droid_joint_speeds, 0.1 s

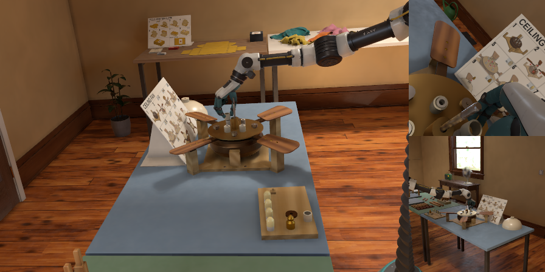R joints 28 62 41 65 -54 -21, 383 -767 928, 0 2 -100, 91 -42 -1, 18, tips 15 31 124, 24 64 125, 7 64 125, -10 43 56, -22 42 51. Torso joints 400. Base. Camera 1441 530 1524, -54 -75 -38, -79 61 -9

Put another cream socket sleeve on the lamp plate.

[-0.10, 0.02, 0.07, 0.05, 0.03, 0.05, 0.97, 0.000, 0.000, 0.000, 0.000, 0.000, 0.000, 0.000, 0.000, 0.000, 0.000, 0.000, 0.000, 0.000, 0.000, 0.000, 0.000, 0.000, 0.000, 0.00]
